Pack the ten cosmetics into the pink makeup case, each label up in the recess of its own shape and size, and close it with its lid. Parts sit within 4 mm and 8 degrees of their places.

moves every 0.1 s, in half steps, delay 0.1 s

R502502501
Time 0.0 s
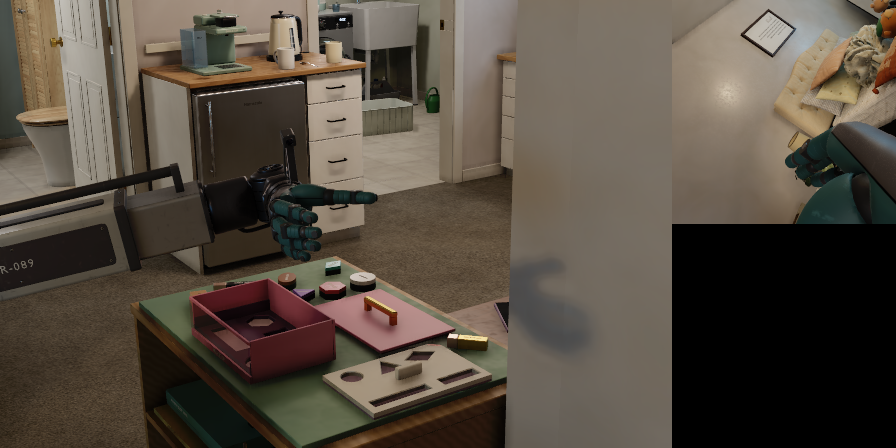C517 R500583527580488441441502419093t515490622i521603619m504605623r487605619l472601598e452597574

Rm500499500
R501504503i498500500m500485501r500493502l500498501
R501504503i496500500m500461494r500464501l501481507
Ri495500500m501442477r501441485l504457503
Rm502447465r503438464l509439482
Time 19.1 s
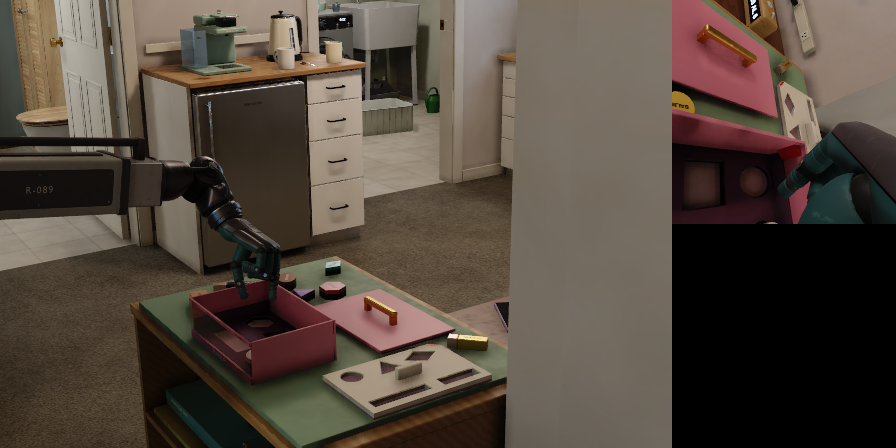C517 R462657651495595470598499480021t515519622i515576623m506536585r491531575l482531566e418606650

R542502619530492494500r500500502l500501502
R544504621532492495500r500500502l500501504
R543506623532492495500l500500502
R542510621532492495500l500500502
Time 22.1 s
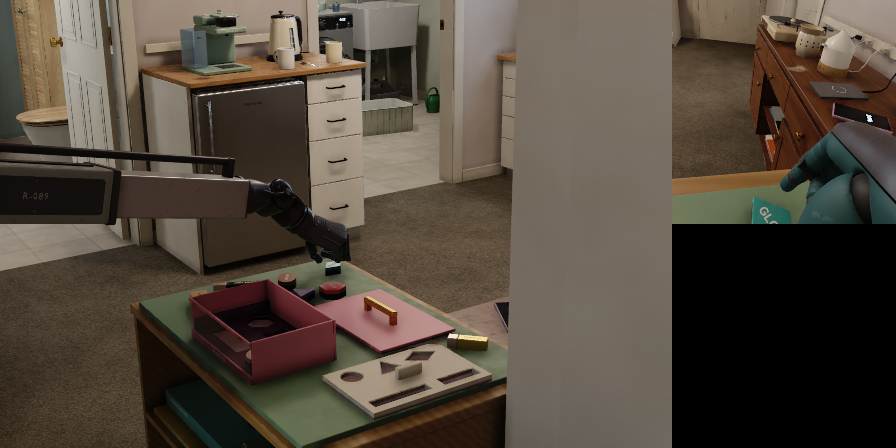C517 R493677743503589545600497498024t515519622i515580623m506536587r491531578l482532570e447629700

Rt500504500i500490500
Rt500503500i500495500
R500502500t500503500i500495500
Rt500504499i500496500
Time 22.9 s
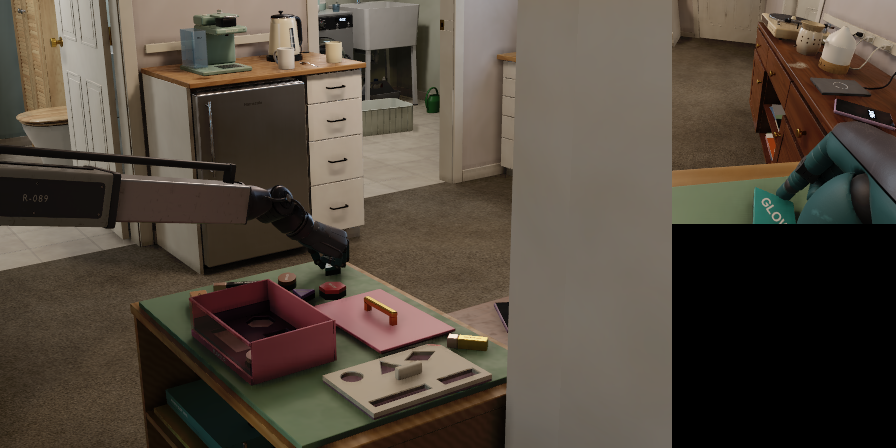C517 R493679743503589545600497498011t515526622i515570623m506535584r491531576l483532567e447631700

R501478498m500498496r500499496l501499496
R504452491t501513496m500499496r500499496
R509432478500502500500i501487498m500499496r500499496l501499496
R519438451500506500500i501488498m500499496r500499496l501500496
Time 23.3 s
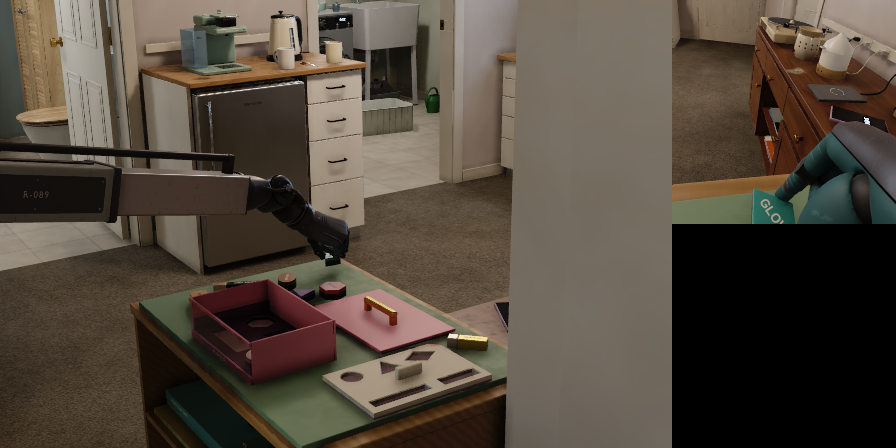C517 R494671742503589545600497498010t515525622i516568623m507533579r492530572l483530563e448626699

R527460423499508502500m500499496r500499496
R535480398500510500500m500499496r500499496
R540496385500512500500m500499496r500499496l500501498
R541502381500514500500
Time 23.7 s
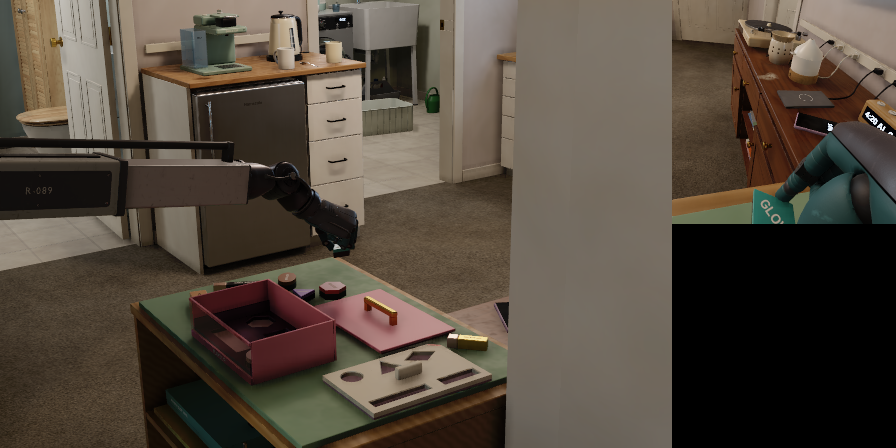C517 R500663724506589545600498492010t515525622i515568623m507532574r492528568l484530559e450617687

R541502381500514500500m500500497r500500496
R541502381498512499500
R541502381498512499500
R542502379500514500500m500501498r500501498
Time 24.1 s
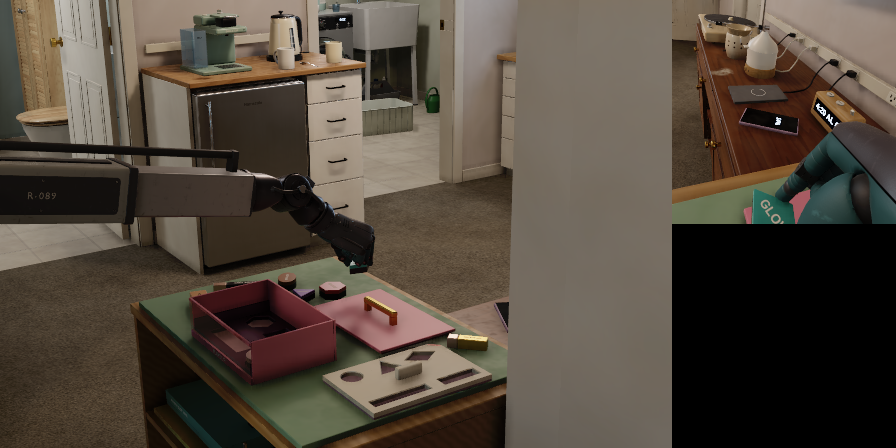C517 R509663698510589544598498482009t515525622i515568623m507532571r492528565l483531557e455617666

R541502381500514500500
R540502383498512499500
R540502383498512499500
R540502383500512500500
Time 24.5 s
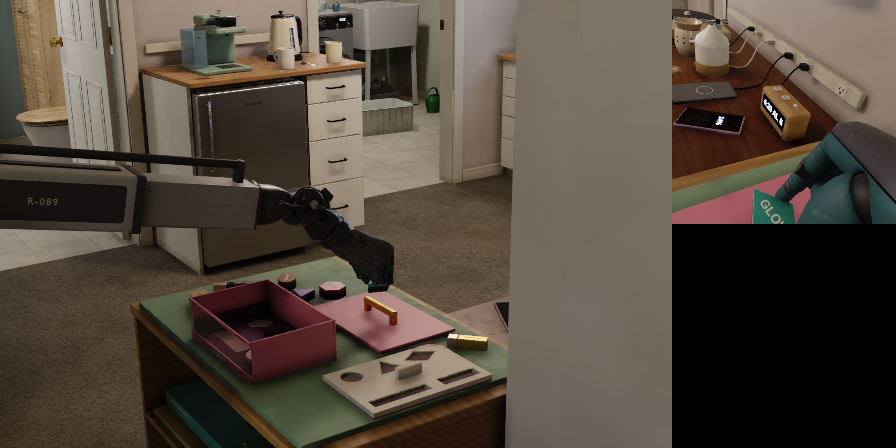C517 R517663672514589543596497473010t515525622i515568623m507533570r492529565l483531557e460616646

R541502381500514500500
R540504383497514501500
R539510386497512501500
R535528396500512500500
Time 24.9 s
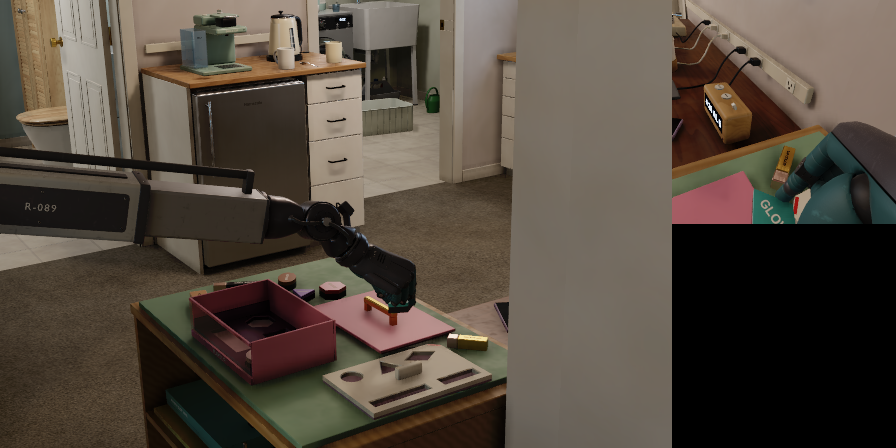C517 R526663646518589541593498464010t515525622i515568623m507533570r492529565l483531556e466616627

R529544413500510500500
R519544445498506499500
R511532472498504499500
R504518491
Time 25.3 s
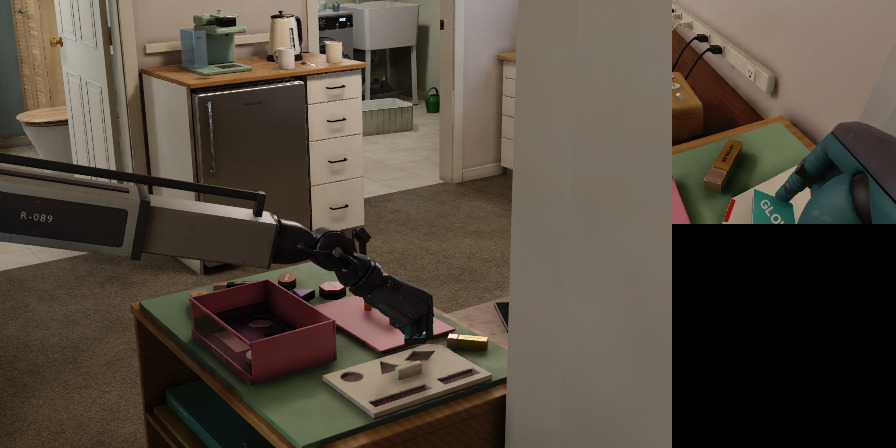C517 R531670629520589540591498459010t515525622i515568623m507533570r492529565l483531556e471622613

hold
hold
hold
R502502501
R502504501497500501500
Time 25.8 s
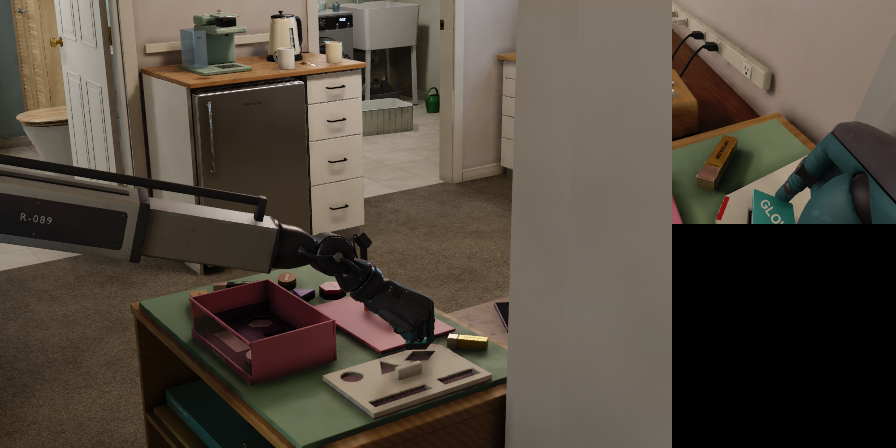C517 R531672629521589540591498458010t515525622i515568623m507533570r492529565l483531556e471624612

R503510503489502506500
R502514505483504511500
R503516503486502508500
R501518503t502511497i501492499
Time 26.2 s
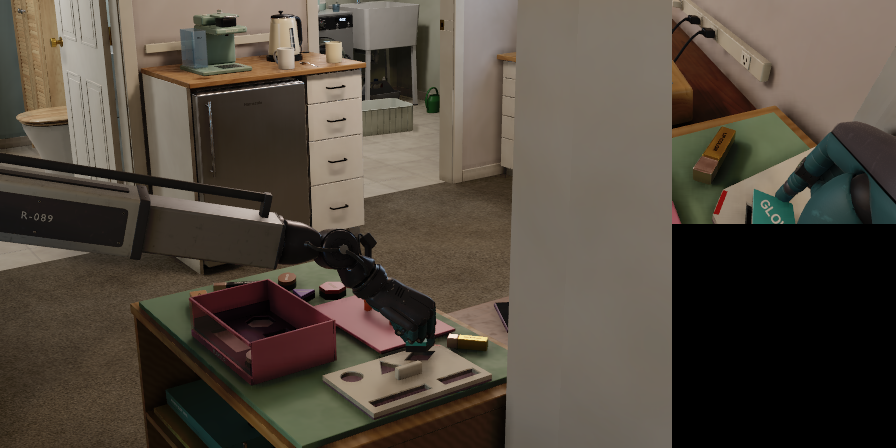C517 R532673629517593532590499457010t515525622i515568623m507533570r492529565l483531556e473623615

R500518504501500498500t500504499i500497499r500500499
R500514504505500498500t500499500i500501500r499500500l499500500
R500512500513500494500r499500500l499500500
R498514493518500492500t500499500r500500499l501500500
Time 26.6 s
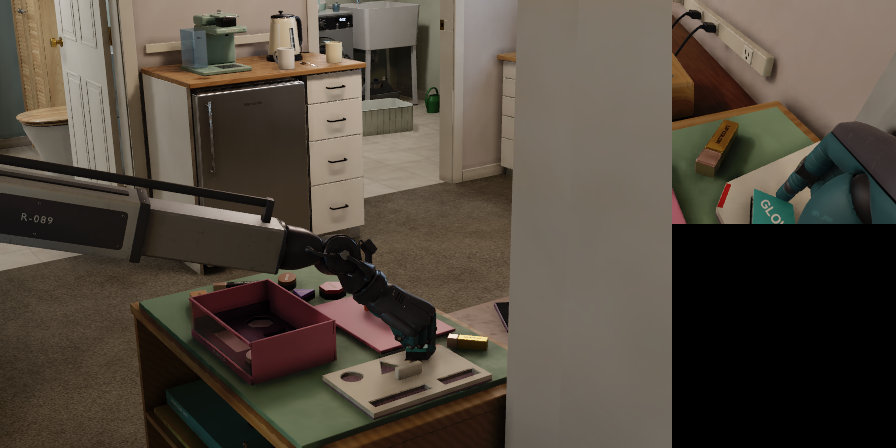C517 R532676629518592534590498457012t515524622i515569623m507533570r492529565l483531556e473626616

R498510495513500494500t500499500i500501500r501500500l501500500
R498506499505500498500t500497500i500503500
Rt500494500i500508500m500500504r500500503l500500502
Rt500495500m500501505r499501506l500500508
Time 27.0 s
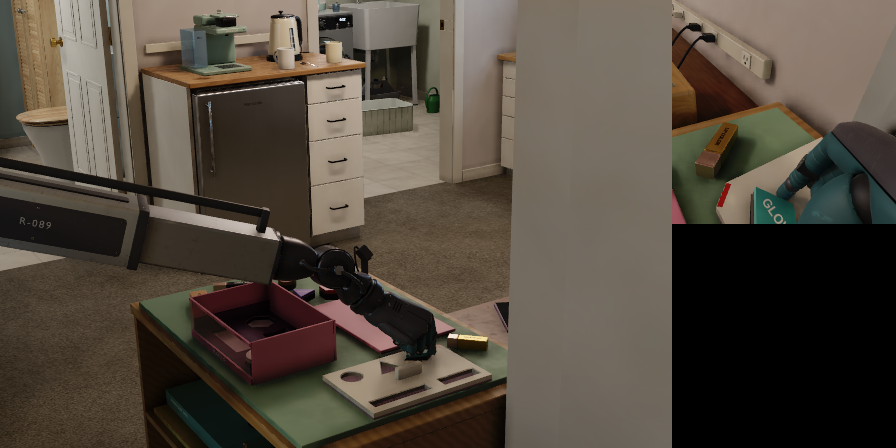C517 R532677629521589541590499457015t515522622i515571623m507533570r493529565l483531556e471629612

Rt500498500i500504500m499502511l500499508
Rm500501506l499501507
R502500501m500501506r500501503l499500503
R500492500m500501503r500501503l500500502
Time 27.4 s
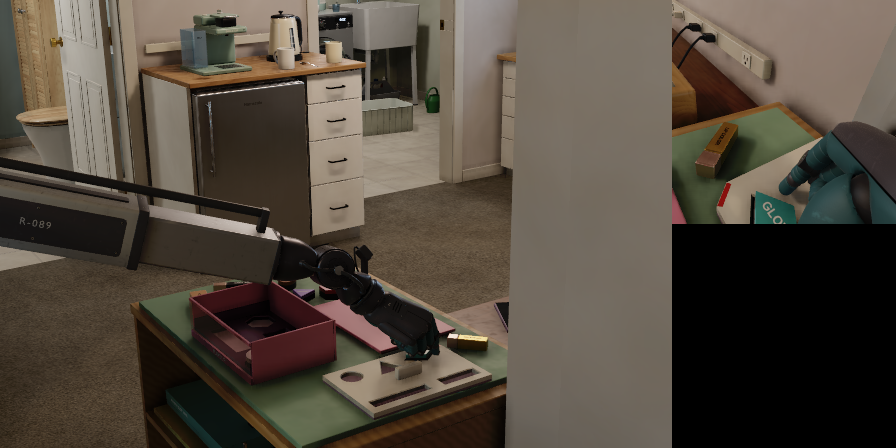C517 R532677629521589541590499457022t515518622i515577623m507534579r492530572l482531564e471629612

R499482502t500498500i499501500m500501503r500501503l500501502
R496462509497500501500t500496500i499504500m500501503r500501503l500501502
R489448524495498502500i500503500m500501503r500501503l500501506
R471460547490494505500i500502500m499501503l500501505
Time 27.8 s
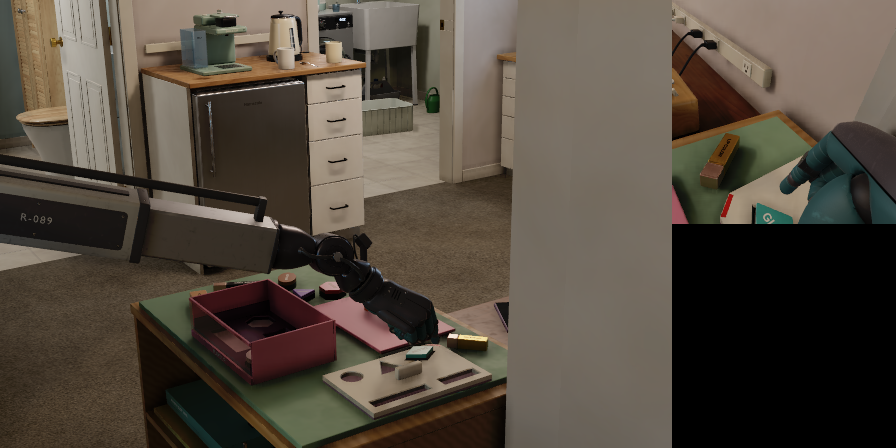C517 R531671630520589540590499457026t515516622i515580623m507535582r492531576l482532566e471624613

R455480573483492506500m499501503
R445492593477490509500m500501503
R439500603475488510500m500501502
R438502607475488510500
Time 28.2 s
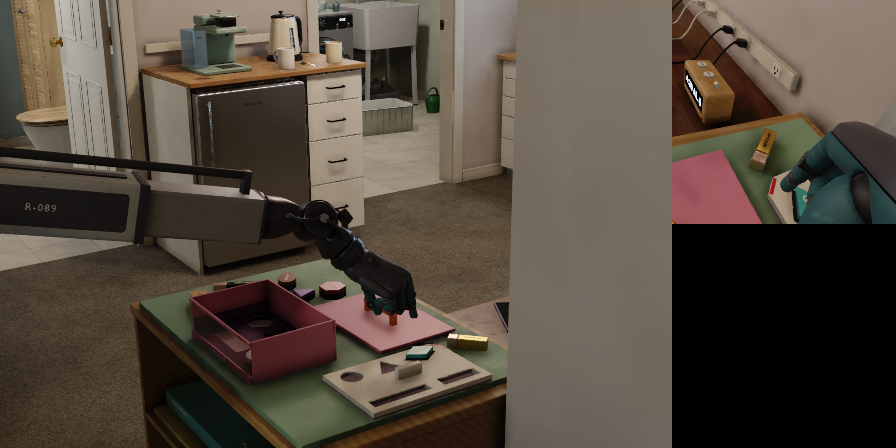C517 R520666646514595528593498463028t515515622i515581623m506536586r492532578l482532570e465617627

R438502607476488508500
R435504608476488508500
R436504606474488507500
R436506606474488507500
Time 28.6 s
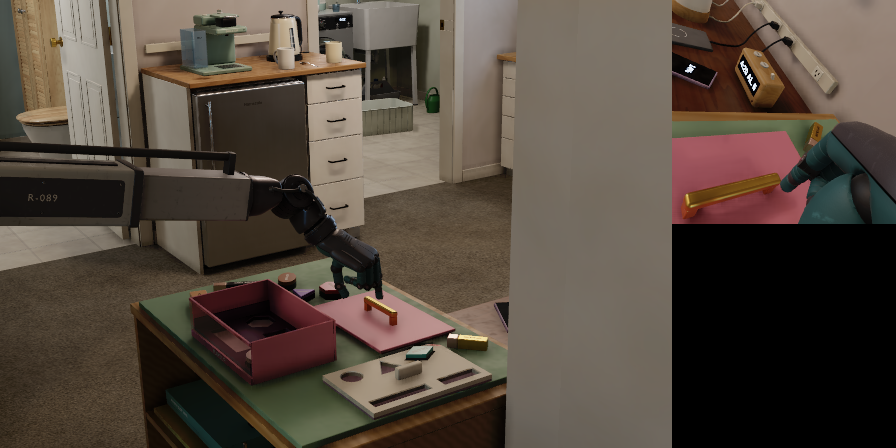C517 R506666669507599510596497472029t515514622i515581623m506536587r492532578l482532570e456614652

R435506608474488507500
R435508608474488507500
R436510606474488505500
R434512605474488505500
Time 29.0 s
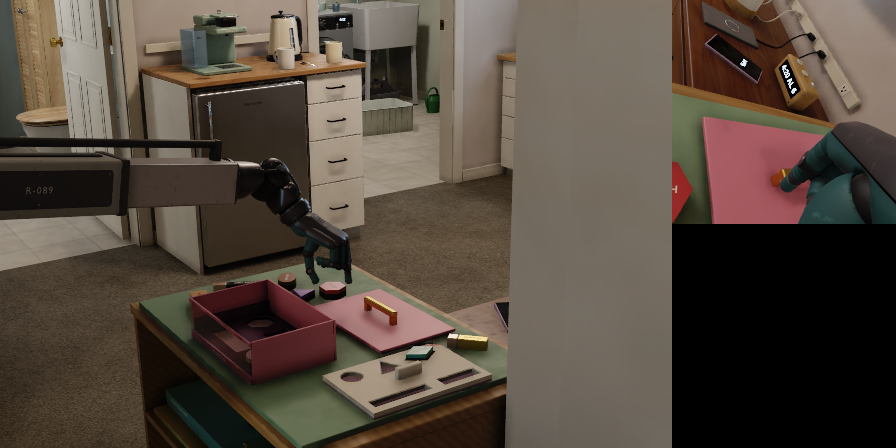C517 R492667691502599490598496481029t515514622i515581623m506536587r492532578l482532570e446614678

R434512605474488505500
R437510604473490503500
R437510604473490503500
R444510592478490502500
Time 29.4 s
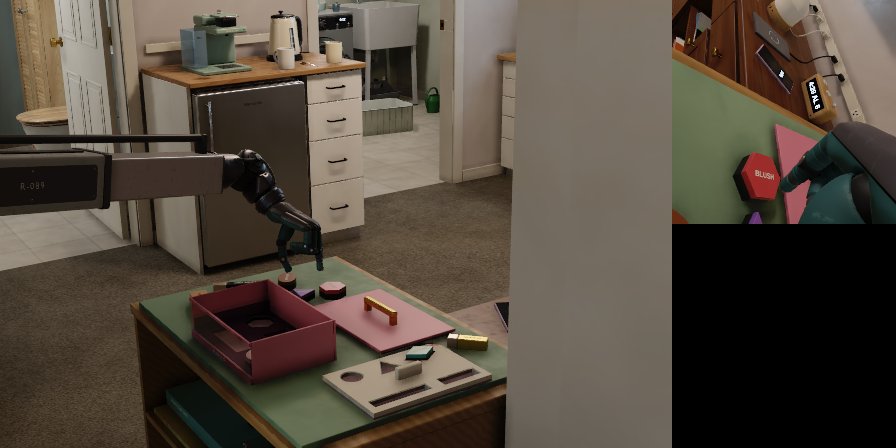C517 R477669714502595470599495490029t515514622i515581623m506536587r492532578l482532570e435617705

R454510575482492502500
R471508547489494502500
R487504523
R495502507497500501500
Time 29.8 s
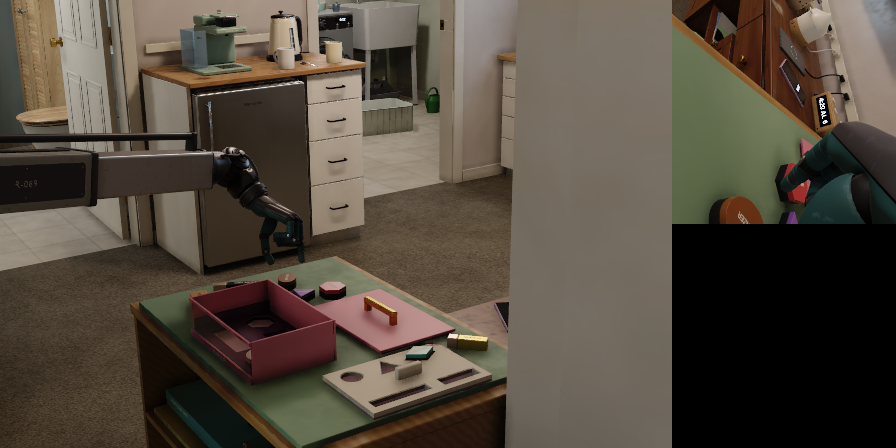C517 R468670728503591459600495496029t515514622i515581623m506536587r492532578l482532570e426620724

hold
hold
hold
hold
R505518493502500501500
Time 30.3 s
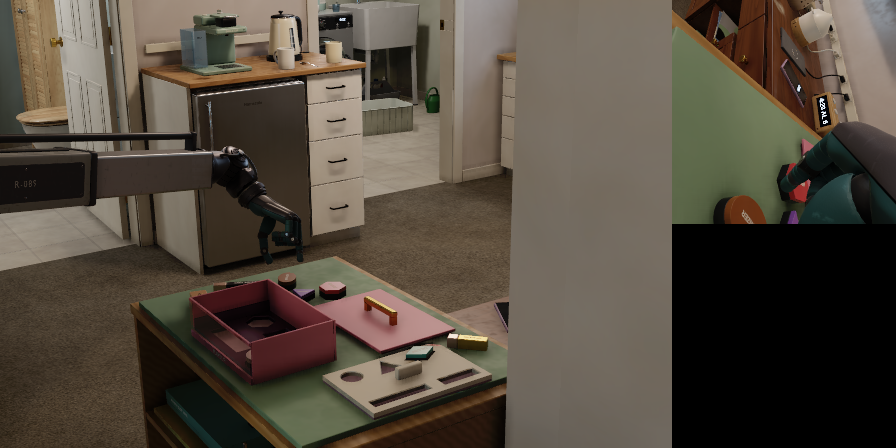C517 R468670728503591458600495496029t515514622i515581623m506536587r492532578l482532570e426620726

R505532487t500501500i500502500
R505538487t500502500i500498500
R505536491t500504500i500496500
R504530495t500507500i500492500
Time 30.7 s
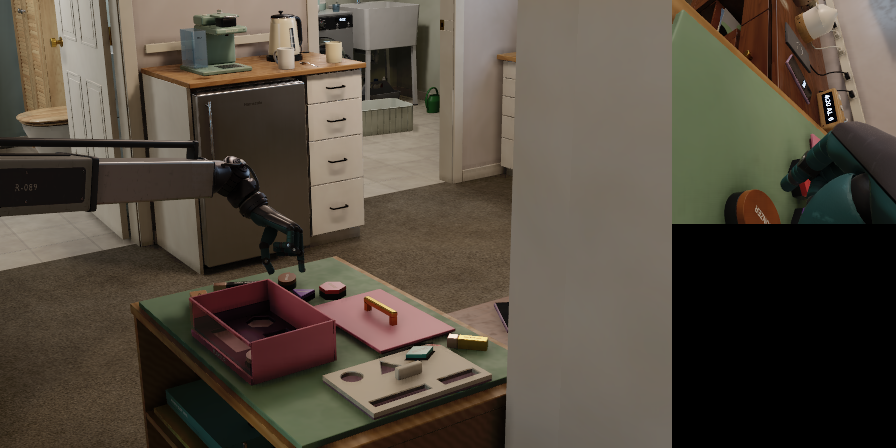C517 R469676726502591459600496496028t515516622i515580623m506536587r492532578l482532570e426624724

R501522496t500509500i500491500
hold
Rt500498499i500494499
Rt501501499i501490499m500499497r500499497l501500498
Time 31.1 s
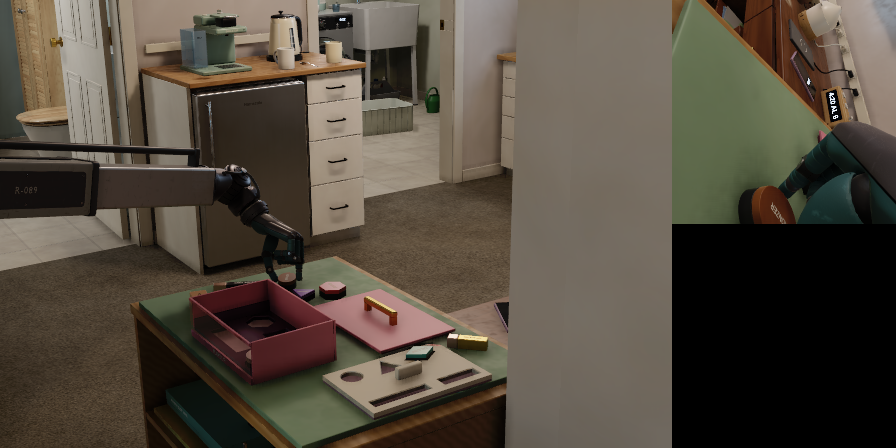C517 R469679726502591459600496496018t515522623i515573623m506536587r492532578l482532570e427628723

Rt501507497i501486498m500498496r500499496l501499496
Rt501511497i501489498m500498496l502499496
Rt501514497i501489498m500498496r500499496l502499496
Rm500498496r500499496l502500496
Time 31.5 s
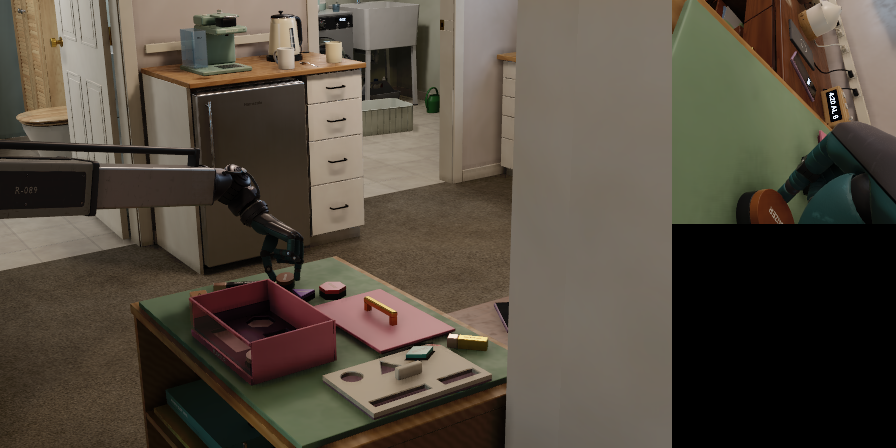C517 R469679726502591459600496496017t515519622i515569623m506535583r492531575l483531566e427628723

R503494499m500499496r500499496l501499496
R503480499t501512497i502488498m500499496r500499496l501499496
R502448494m500499496r500499496l500499496
R503420486500498500500m500499496r500499496
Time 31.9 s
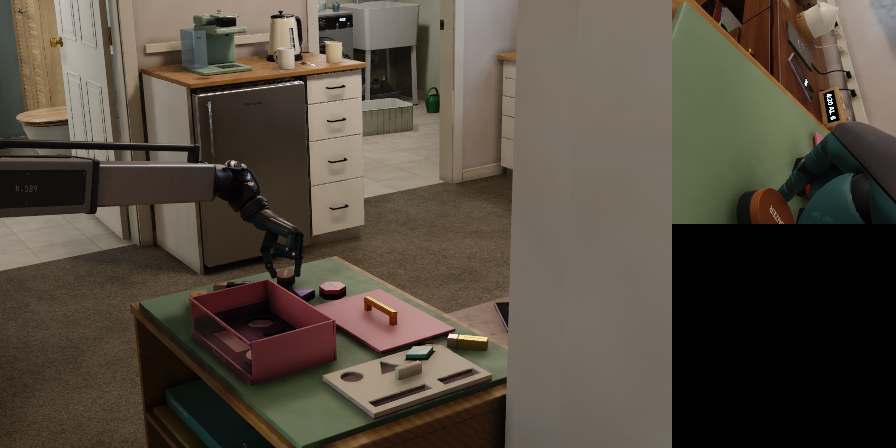C517 R469675725502591459600496496016t515520622i515569623m506533578r492529570l484530561e427626723

R506410462500492500500m500499496r500499496l500500498
R510416433500486500500m501499496r500499496l500501498
R515442405500482500500m501499496r500500496
R517470387500478500500
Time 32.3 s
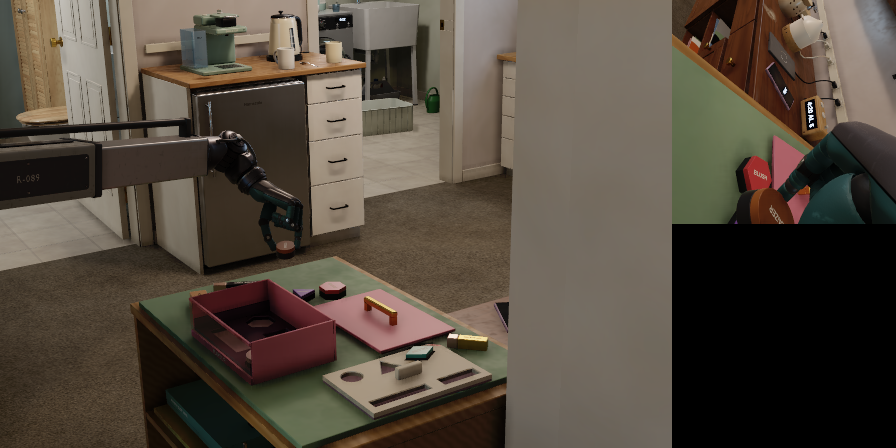C517 R470657715505591460600496504015t515520621i515569623m507532574r492528566l483530558e426610714

R517492378500478500500t500512498m500500497r500500497
R517500376500476500500
R517504376500476500500
R517504378499476502500
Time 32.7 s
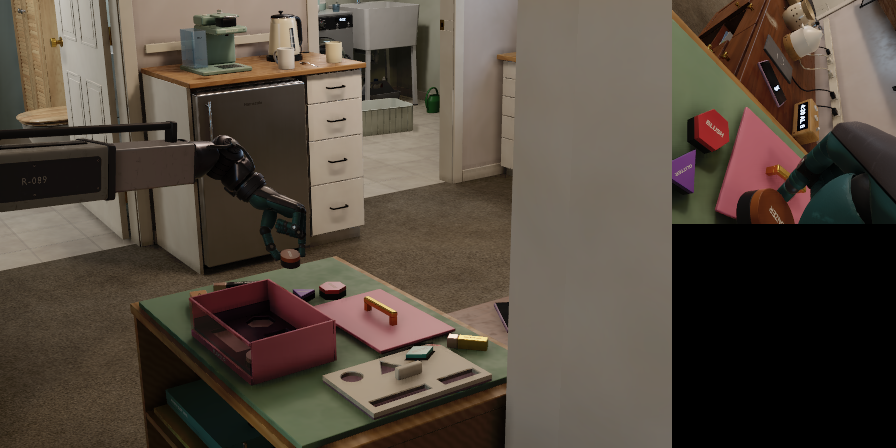C517 R474654689512591462598496521015t515520622i515569623m507532570r492528564l483531557e425606684

R517506376497476501500
R519510377498476499500
R517512376500476500500
R516512380500478500500
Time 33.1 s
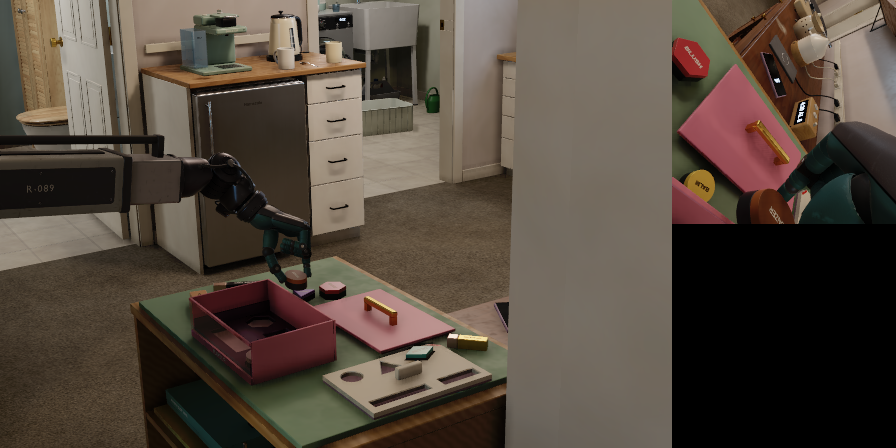C517 R478656662519591464592497539015t515520622i515569623m507532570r492528564l483531557e425606654

R515510392500480500500
R515508411500484500500
R509506442498490499500
R505506470498494499500
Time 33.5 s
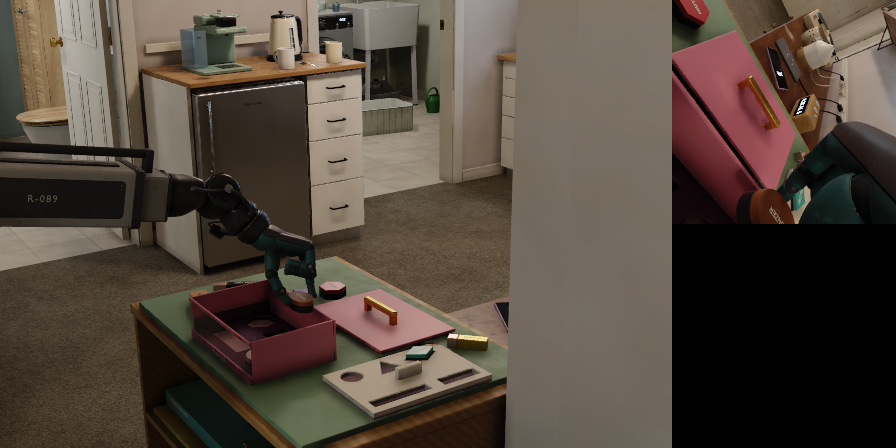C517 R481657640524592467586496551015t514520622i515569623m507532570r492528564l483531557e425607629

hold
hold
R502502501
hold
R500506500t502512497l501500500
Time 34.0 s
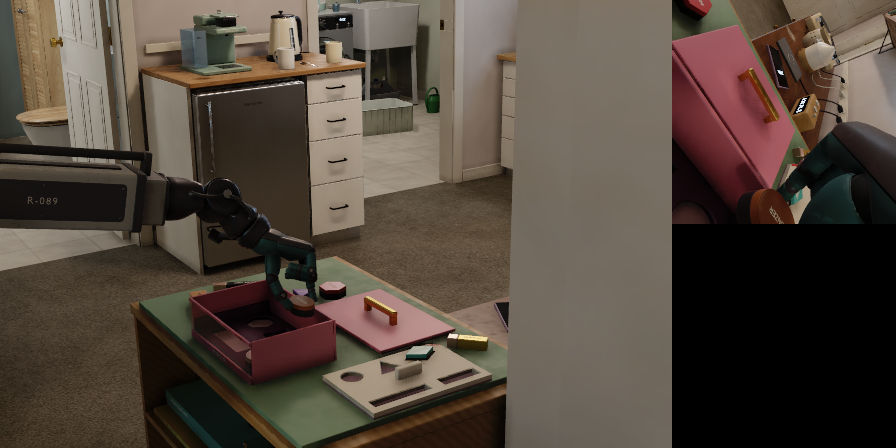C517 R481657638524591467585496553015t514520622i515569623m507532570r492528564l483531557e425607626

R497526501505502504500
R496548499508504507500
R499560497511502506500
R501560498509500505500
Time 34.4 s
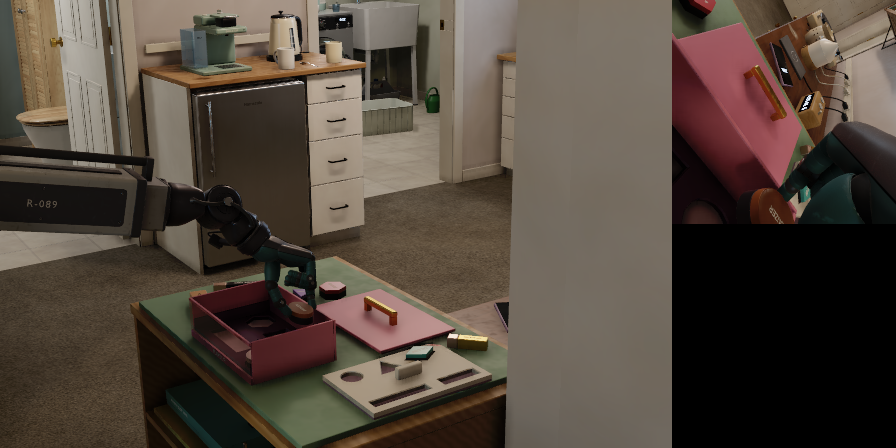C517 R480662638522593470586497552015t515520622i515569623m507532570r493528564l483531556e426610625

R501552498505500504500
R500540500
R500528500
R502520501t501509499i501491499
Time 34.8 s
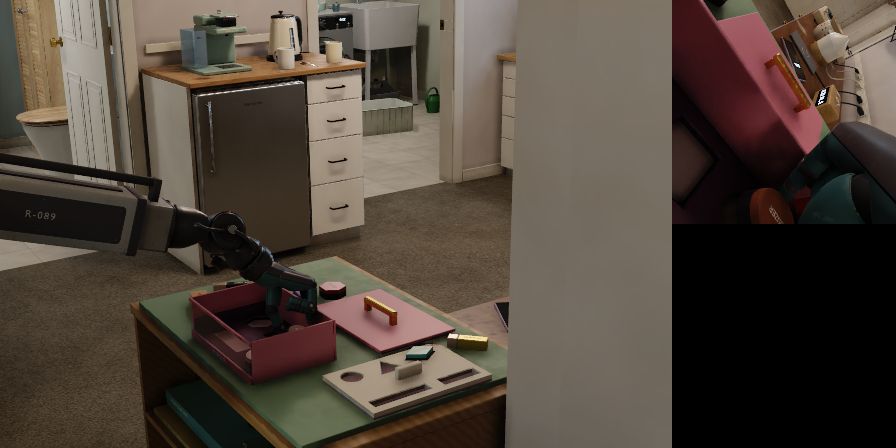C517 R480673638519595474586497551015t515520622i515569623m507532570r493528564l483531556e427619623

R503516499498500499500t500503500i500497500r500500499
R503514497495500496500t500499500i500501500r500500501
R502512501489500494500r499500500
R498512506486500492500t500499500r499500500
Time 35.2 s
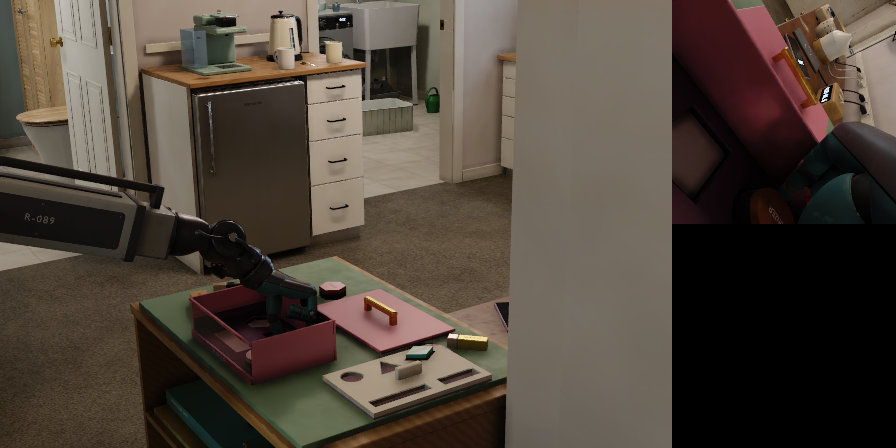C517 R480676637520594472586497551017t515519622i515570623m507532570r493528564l483531556e427622624

R492510503489500494500t500499500i500501500r500500499
R492506499t500497500i500503500
R495504496t500496500i500507500m500500503r500500503l500500503
Rt500497500i500507500m500501507l500500505
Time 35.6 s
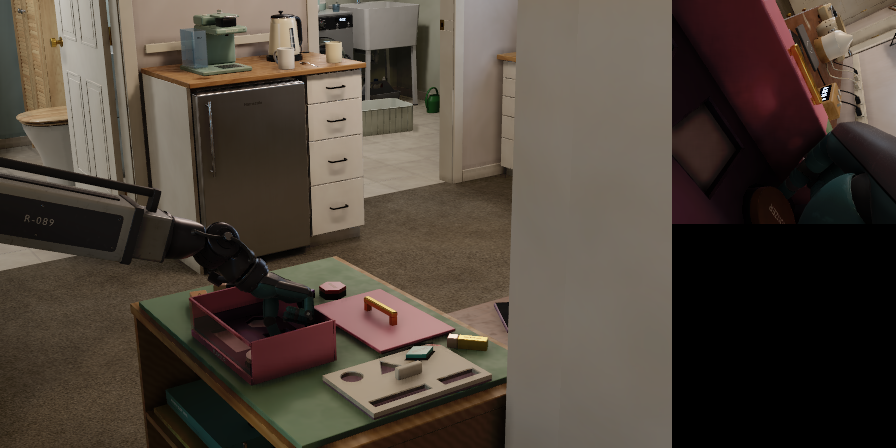C517 R479677637524591465586497552020t515518622i515573623m507532570r493528564l483531556e424623626

Rt500499500i500506500m499502509r499502509l499501510
Rt500501500i500502500m499502509r499501506l500500506
R502500501m499503509
R502492501i500498500m500502507r500501503l500501502
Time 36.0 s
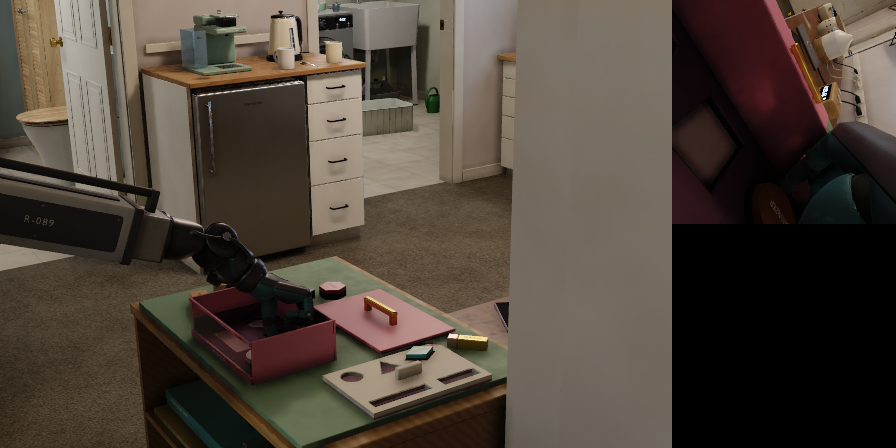C517 R479677637524591466586497552026t515515622i515581623m507534579r492529572l482531564e424624626

R500480500i500499500r500501503l500501503
R499454497m500501503r500501503
R496428499t500496500i500504500r499501503l500501505
R493424508500494500500t500495500i500505500l500501502
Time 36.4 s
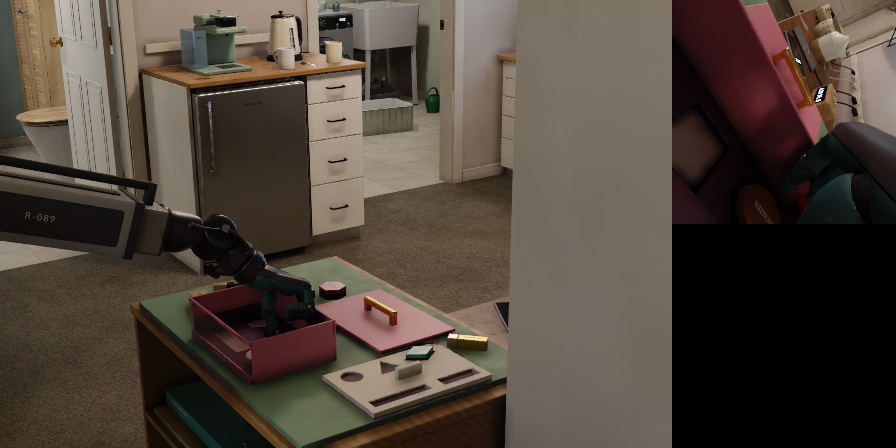C517 R478671637524591466586497552026t515516622i515579623m507535586r492530576l482532567e424619626

R489438524500488500500l500501502
R478466552499476502500l500500502
R468488580499462502500
R460500598502454501500
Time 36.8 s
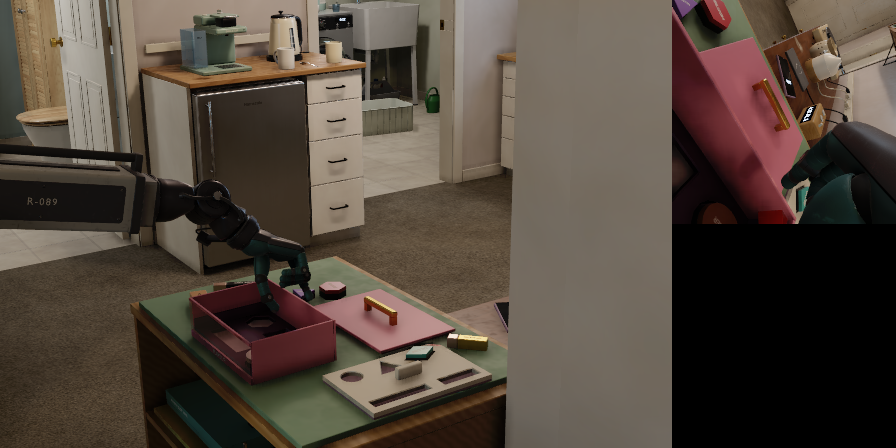C517 R475658642527591468580497560033t515512622i515584623m506536587r491531578l482532569e421607627

R456504605501450503500
R454504609501446503500
R455504613501446503500
R455504613501446503500
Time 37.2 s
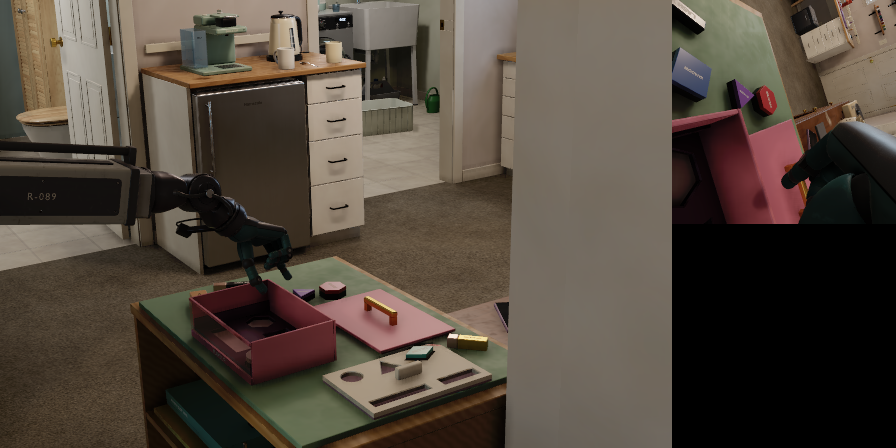C517 R466657665536591479553498585033t515511622i515584623m506536587r491531579l482532570e417607636

R454508611503446503500
R456514605503448503500
R463522593500454504500
R475544565501468503500
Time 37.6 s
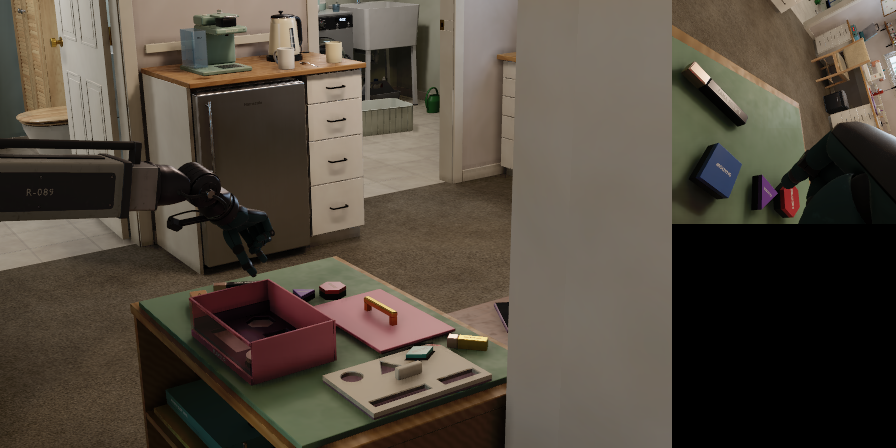C517 R456658689540592495516499599033t515511622i515584623m506536587r491531579l482532570e417607648

R485562539501480503500
R495554518
R500534506
R502518501
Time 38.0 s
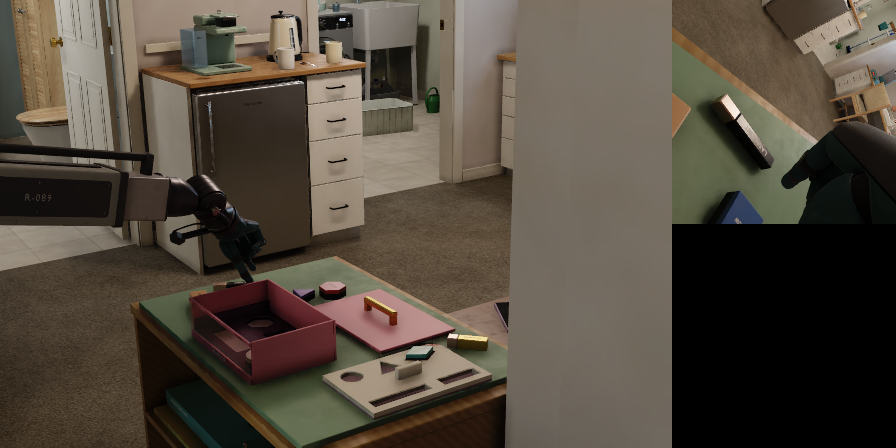C517 R452668700539592501500499600033t515511622i515584623m506536587r491531579l482532570e418615655

hold
hold
hold
R507518498500498500500
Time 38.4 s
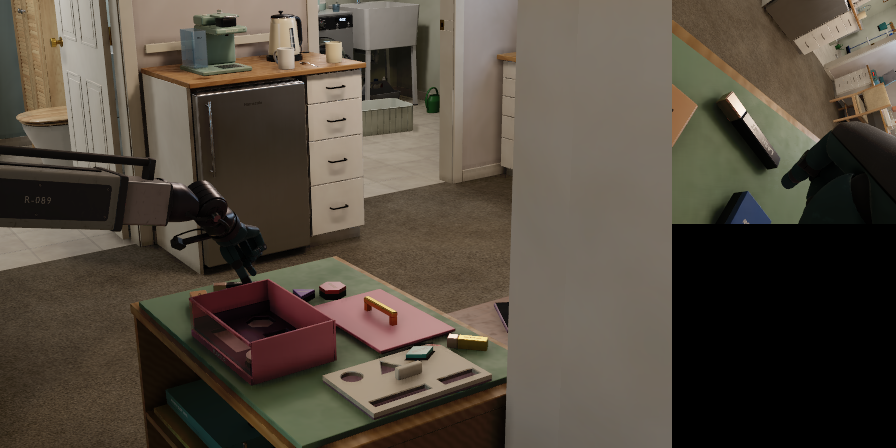C517 R452670700539592501500499600033t515511622i515584623m506536587r491531579l482532570e419617655

R513534499t500501500i500499500
R515540499502498501500t500503500i500498500
R513538501t500507499i500493500m500499497r501499497l501500498
R509530499t500502500i500498500m500501500r500500499l500501500
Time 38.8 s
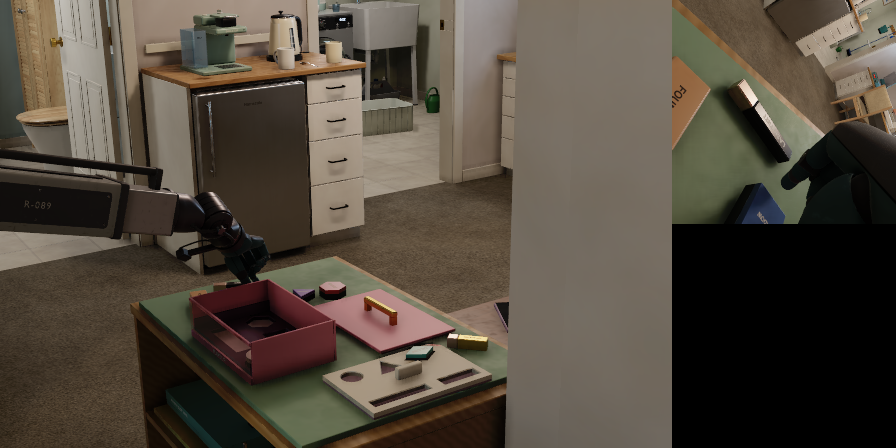C517 R454676700539592503498498600031t515513622i515582623m506536587r491531579l482532570e421621655

R504522500t500504500i500496500
Rt500505501i500495500m500501502
Rt500506500m500500501
Rt500501500i500495500
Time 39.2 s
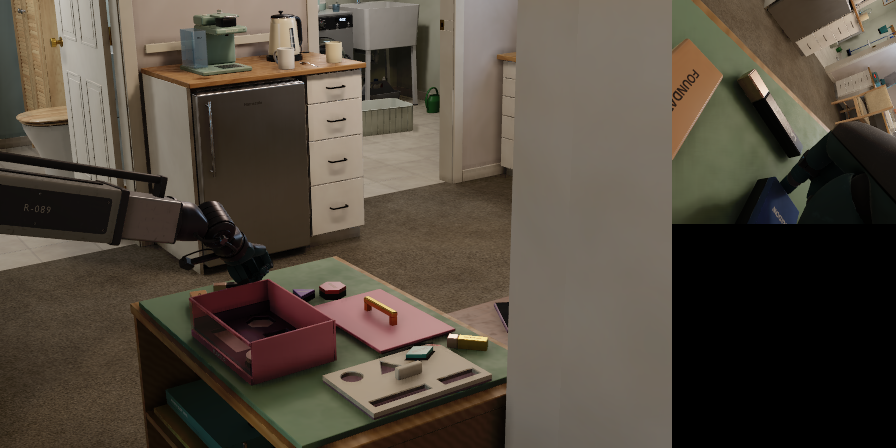C517 R455679700539592503498498600024t515518622i516577623m506537587r491531578l481533570e422625655

Rt500499499i500497500l501500501
Rt500504499i500493500m500499497r500499497l501499499
Rt501510498i501489499m500498496r501499496l501499496
Rt501511498m500498496l502499496
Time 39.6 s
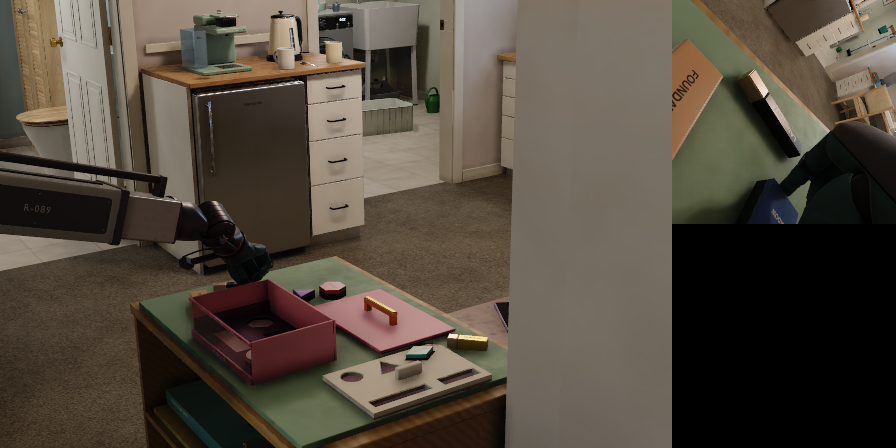C517 R455679700539592503498498600023t515517622i515575623m506536586r491531577l482532569e422625655

R503494499t501516497i501486498m500498496r500499496l502500496
R503482499m500498496r500499496l502500496
R502452501m500498496r500499496l501499496
R501426498t501514497m500499496r500499496l501499496
